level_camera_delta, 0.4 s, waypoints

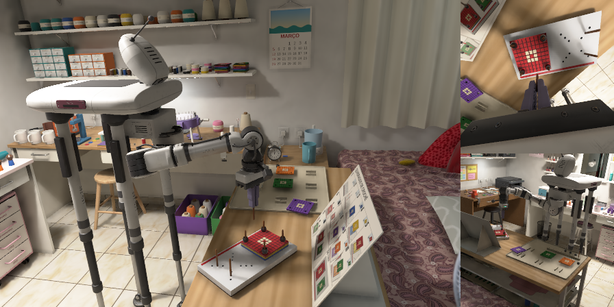R 50 545 1013, 0 100 0, -74 -1 -67, 5. Base. Camera 723, -2 34 94, 100 5 0

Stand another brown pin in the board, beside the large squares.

R470520400499499500495 B500500500
